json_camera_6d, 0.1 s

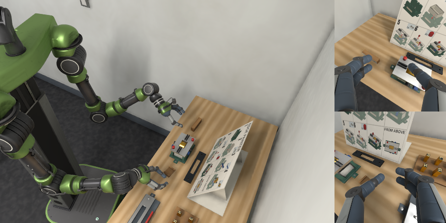R -18 332 1207, 81 36 46, 5 74 -67, 24, tips 0 -21 146, 12 20 147, -12 20 147. L 76 39 1397, 77 48 43, -9 73 -67, 79, tips 0 49 145, 12 -48 147, -12 -48 147. Base. Camera 1229, 1 -68 -74
{"right": {"position": [-0.018, 0.332, 1.207], "rotation": [0.583, -0.570, -0.579, 0.051, 0.737, -0.674], "gripper": 0.024, "thumb": [0.000, -0.021, 0.146], "index": [0.012, 0.020, 0.147], "middle": [-0.012, 0.020, 0.147]}, "left": {"position": [0.076, 0.039, 1.397], "rotation": [0.638, -0.479, -0.603, -0.087, 0.733, -0.674], "gripper": 0.079, "thumb": [0.000, 0.049, 0.145], "index": [0.012, -0.048, 0.147], "middle": [-0.012, -0.048, 0.147]}, "base": [0.000, 0.000, 0.000]}

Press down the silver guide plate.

{"right": {"position": [-0.018, 0.333, 1.207], "rotation": [0.584, -0.570, -0.578, 0.050, 0.736, -0.675], "gripper": 0.024, "thumb": [0.000, -0.021, 0.146], "index": [0.012, 0.020, 0.147], "middle": [-0.012, 0.020, 0.147]}, "left": {"position": [0.071, 0.032, 1.397], "rotation": [0.586, -0.504, -0.635, -0.095, 0.735, -0.672], "gripper": 0.080, "thumb": [0.000, 0.049, 0.145], "index": [0.012, -0.048, 0.147], "middle": [-0.012, -0.048, 0.147]}, "base": [0.000, 0.000, 0.000]}
